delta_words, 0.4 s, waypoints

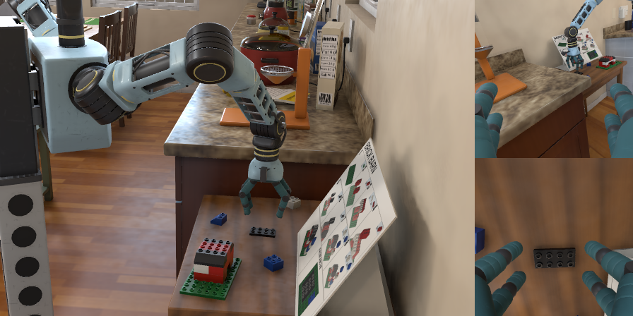R 84 622 1333, 1 100 0, 98 -1 -18, 63, tips 18 -40 131, 19 40 131, -19 40 131, -19 -40 132. L -323 441 1844, 75 7 -65, -65 21 -73, 112, tips 19 66 131, 19 -66 131, -19 -66 131, -19 66 131. Base. Camera 682, 1 35 94, 100 -3 0

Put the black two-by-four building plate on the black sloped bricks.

R right 1 down 36 near 2 ccw 1 close 7t500506500i500494500m500494500r500505500 L right 0 tipaway 0 B500500500
